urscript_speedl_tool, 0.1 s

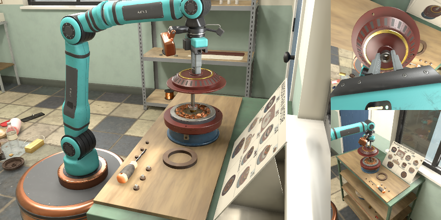R 99 364 1152, 0 100 1, 24 0 -97, 28. Base. Camera 620, -1 41 91, 100 4 0

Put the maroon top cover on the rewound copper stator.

speedl(in_tool([-0.046, 0.083, 0.018, 0.00, -0.03, 0.20]), a=5)
rq_move(253)
set_base([0.000, 0.000, 0.00])
